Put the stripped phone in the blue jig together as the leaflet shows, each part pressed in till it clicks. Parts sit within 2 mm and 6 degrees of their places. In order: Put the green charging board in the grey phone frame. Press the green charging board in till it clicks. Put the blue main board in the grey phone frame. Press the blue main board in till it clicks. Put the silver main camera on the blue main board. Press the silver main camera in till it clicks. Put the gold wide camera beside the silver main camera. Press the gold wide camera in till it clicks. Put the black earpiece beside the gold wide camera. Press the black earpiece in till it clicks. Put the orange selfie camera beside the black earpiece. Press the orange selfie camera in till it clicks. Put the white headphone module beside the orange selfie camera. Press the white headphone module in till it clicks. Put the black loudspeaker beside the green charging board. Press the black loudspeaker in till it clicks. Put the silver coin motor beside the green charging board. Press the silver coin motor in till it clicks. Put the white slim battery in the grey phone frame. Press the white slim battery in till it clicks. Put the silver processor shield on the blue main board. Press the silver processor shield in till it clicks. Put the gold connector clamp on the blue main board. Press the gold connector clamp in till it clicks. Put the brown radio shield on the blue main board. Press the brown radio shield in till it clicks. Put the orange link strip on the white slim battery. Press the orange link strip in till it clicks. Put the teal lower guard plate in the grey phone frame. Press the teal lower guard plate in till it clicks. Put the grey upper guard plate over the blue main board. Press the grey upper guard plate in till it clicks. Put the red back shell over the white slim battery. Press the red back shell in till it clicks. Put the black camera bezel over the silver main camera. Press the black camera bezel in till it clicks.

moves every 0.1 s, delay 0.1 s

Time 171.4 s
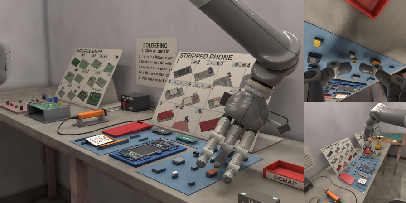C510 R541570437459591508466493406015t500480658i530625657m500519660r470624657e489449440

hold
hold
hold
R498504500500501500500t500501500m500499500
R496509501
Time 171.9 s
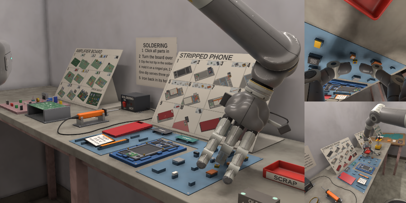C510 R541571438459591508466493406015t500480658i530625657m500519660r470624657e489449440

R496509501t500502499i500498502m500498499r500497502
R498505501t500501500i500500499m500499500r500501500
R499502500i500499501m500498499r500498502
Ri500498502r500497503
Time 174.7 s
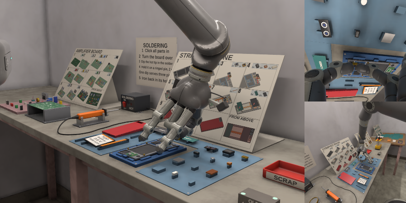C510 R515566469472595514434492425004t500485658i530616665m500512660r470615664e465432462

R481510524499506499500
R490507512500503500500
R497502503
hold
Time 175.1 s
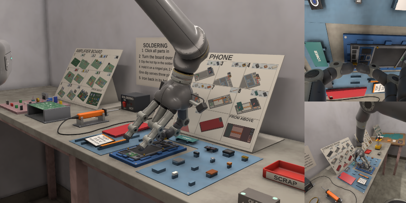C510 R508569478475596515427492432004t500485658i530616665m500512660r470615664e456432469

R500500500500500500500
hold
hold
R501503500
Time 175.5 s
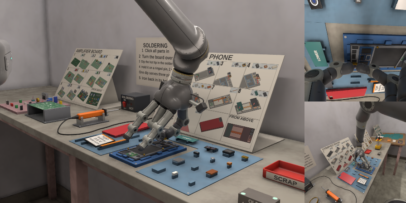C510 R508569478475596515427492432004t500485658i530616665m500512660r470615664e456432469

R501506500
R500505500
R500503500t500501499i500503498
Rt500501500i500501499m500499500
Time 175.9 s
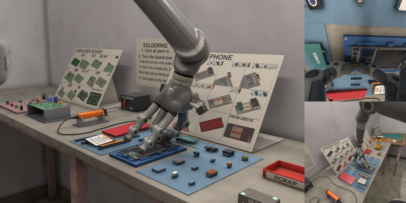C510 R508571478475596515427492432004t500485658i530616665m500512660r470615664e456433469

Rt500499500i500501500m500501500
Rt500497500m500502500
Rt500496500i500499501m500504500
Ri500502498m500504500r500504497
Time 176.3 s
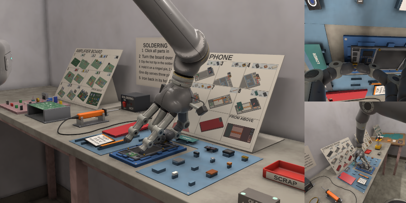C510 R508571478475596515427492432006t500484658i530617664m500513660r470615664e456434469

Ri500506495r500507495
Rr500507495
R500499500i500505496r500505496
R500494500i500505495r500503498
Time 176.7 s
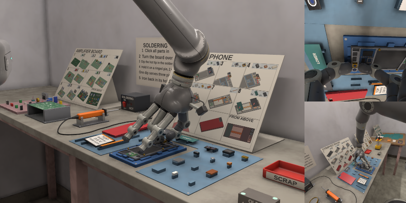C510 R508571478475596515427492432012t500481658i530620661m500516660r470622659e456434469

R499489500498500498500t500497500m500503500r500502498
R497490501489500489500i500504497e470486510
R497493503481500481500t500498500i500503497e452487519
R497496504486499485500i500505496e463494516
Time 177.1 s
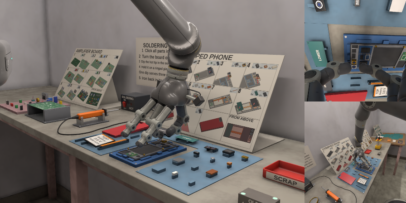C510 R508567478485599504426492433016t500479658i530622660m500519660r470624657e451430471

Ri500502498
hold
hold
hold
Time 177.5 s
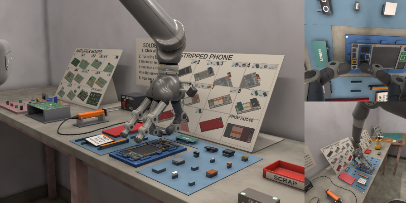C510 R508567478494600496426493433017t500479658i530624657m500519660r470624657e441428475

hold
R493503493498500501500
R486507487497500503500
R489510491
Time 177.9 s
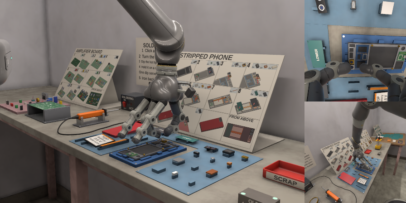C510 R506567477494600495426492433017t500479658i530624657m500519660r470624657e441428475

R497510497
R500511500
R499512499
R499511498
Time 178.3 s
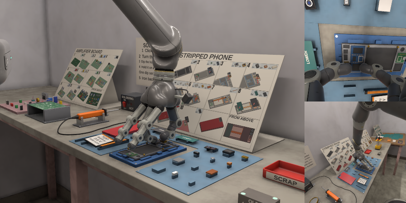C510 R504571476493600494427490433015t500481655i530625657m500519660r470624657e442430476

Rt500496505
R498508498
Rt500495507
R498506498t500494506
R498498498t500496504i500497502m500498499r500498502
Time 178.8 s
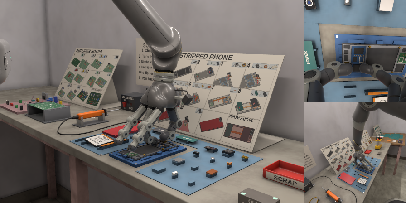C510 R504572476493600494427491433014t500482654i530625657m500519660r470624657e442430476

R500489496t500497503i500495504m500497499r500495504
R513486489500500500500t500499502i500501499m500499500r500501500
R528487479502500498500
R540494470503500497500
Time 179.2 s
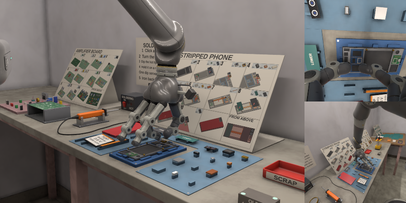C510 R508567472494600494427491433015t500479658i530622659m500518660r470623658e442428474

R545499466504499496500
R541504468504499496500
R531507475503500497500
R517506487
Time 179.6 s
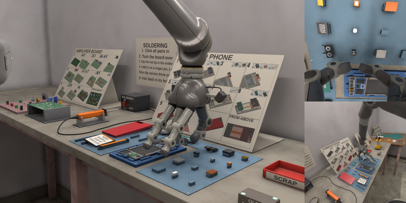C510 R526567458499600499427499432016t500479658i530624657m500518660r470625657e456427466

R505502496
hold
hold
R500505500500501500500m500499500
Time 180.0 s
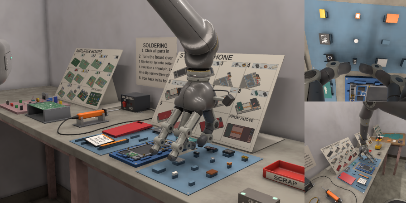C510 R528568456499600500427500432016t500479658i530624657m500518660r470625657e460429464

R500510501500502500500t500502499i500497503m500498499r500497503
R500509500t500501500i500501500m500499500r500499500
R500506500t500502499i500498502m500498499r500497502
Ri500496503r500498502
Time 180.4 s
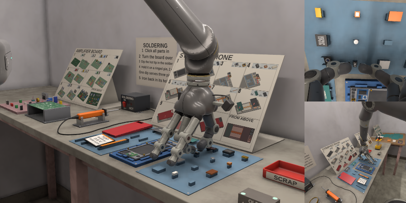C510 R528572456499600500426500433013t500480658i530625657m500517660r470623659e461431464

Rt500500499i500500499m500500501r500504496
Rt500501500i500505496r500504497
Rt500504501i500507494m500496501r500505495
Rm500495500r500504496
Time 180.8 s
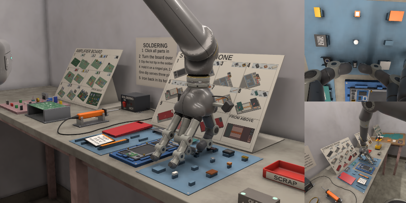C510 R528572456499600500426500433012t500481657i530619662m500516660r470621661e461431464

Rt500505500m500494499
Rt500505500m500495500
Rm500495500
Rt500504500m500496500
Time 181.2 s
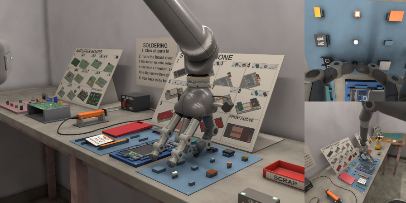C510 R528572456499600500426500433001t500486658i530624658m500510660r470624657e461431464

Rt500500499m500498498r500499501
Ri500498501r500496504
Ri500497502r500495505
Ri500497502r500493505
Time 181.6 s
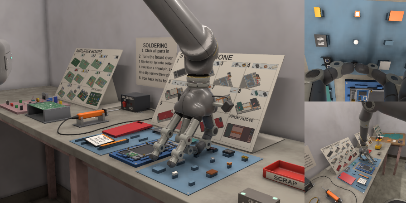C510 R528572456499600500426500433001t500486658i530621660m500510660r470623659e461431464

Rt500502499r500498502
R500498500i500503497m500498500r500499501
R500494500r500498502
R495490505i500505496r500499500
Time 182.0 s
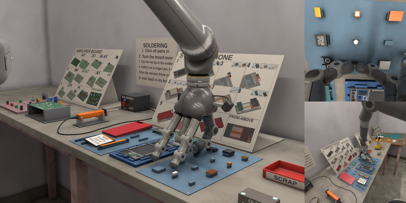C510 R528572456499600500426500433001t500486658i530615665m500510660r470620662e461431464

R486489515499500501500
R476492527497500502500
R469496535497499503500
R468501536497499503500
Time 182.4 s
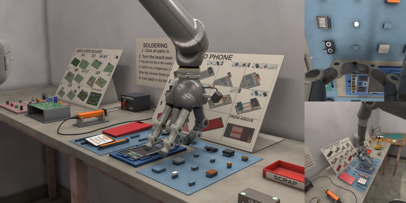C510 R520568465497600498426497433001t500486658i530617664m500510661r470614666e454428468

R473505529497500503500
R482506519
R492503508
R499500501
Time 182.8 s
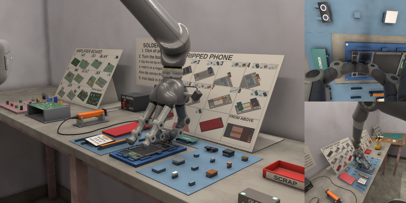C510 R510569476494600495426492433001t500486658i530617664m500510661r470613666e444431475

hold
hold
R500503500
R500505499
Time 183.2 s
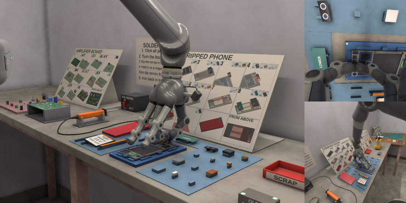C510 R510569476494600495426492433001t500486658i530617664m500510661r470613666e444431475

R500505499
Rt500501500i500502499m500498499r500505496
Ri500501499m500499500r500502499
R500500500t500499500i500499500m500501500r500501500
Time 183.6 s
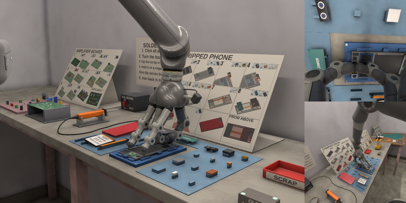C510 R510571476494600495426492433001t500486658i530618663m500510661r470614666e445432475

Rt500497500i500500501m500503500
Rt500496500m500504500
Rt500496500i500504497m500506500r500504497
Ri500505496r500507494
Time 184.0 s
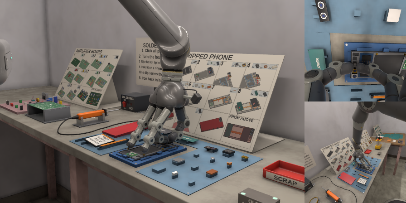C510 R510571476494600495426492433006t500483658i530617663m500513661r470613666e445432475

Ri500506495r500509492
Ri500505496r500505496
Rr500505496
R500499500r500505496
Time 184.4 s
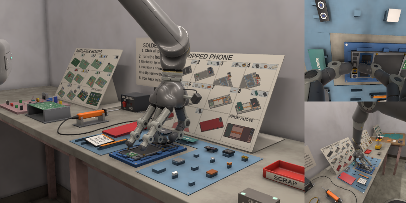C510 R510571476494600495426492433011t500482658i530623658m500516661r470618663e445432475

R500494500r500505495
R499490499
R494494494499500501500r500503497
R489501489498500502500r500505496
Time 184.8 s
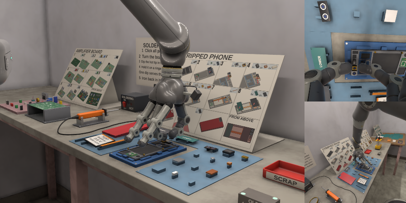C510 R510568475494600495426492433012t500481658i530625657m500516661r470620661e444430474

R492506492498500502500
R497509498
R500511500r500501499
R500512499
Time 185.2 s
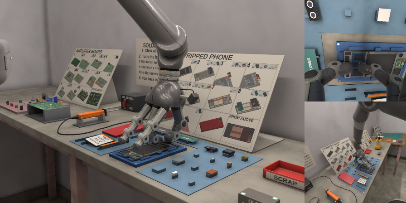C510 R507571473492599493426490433011t500482657i530625657m500516661r470625657e444431475

R499511498
R498509498t500497504
Rt500496505
Rt500495506m500500499
Rt500494507
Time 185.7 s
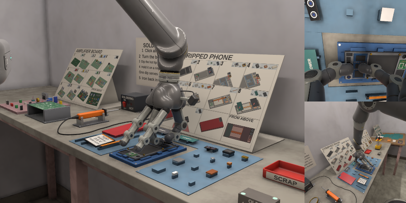C510 R508572473493600494427491433009t500484654i530625657m500516661r470625657e445432475

hold
Rt500493508
Rt500492508
R498504498t500490509m500502500
R498494498t500489509
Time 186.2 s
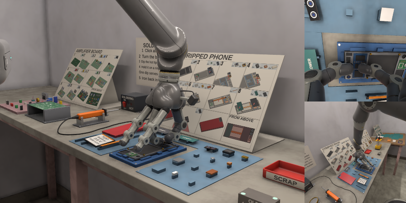C510 R508572473493600494426491433009t500484655i530625657m500516660r470625657e444431475

R503487494500500501500t500489508
R514486487t500491505
R525489477501500499500t500501497
R535493469502499498500t500505495
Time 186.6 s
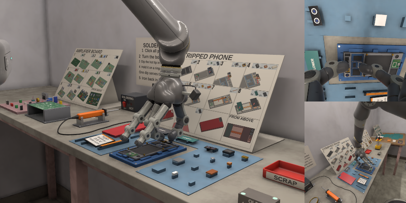C510 R508568471493600494427490433020t500474663i530625657m500518660r470625657e445428473

R541495463502499498500t500506495
R545497459502500498500
R545500458503499497500
R543502460503499497500
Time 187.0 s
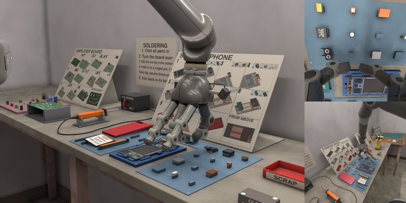C510 R527565454496600497427494432017t500478659i530625657m500518660r470625657e459428464

R538505465502500497500
R530509473502500498500
R519510483
R508505493
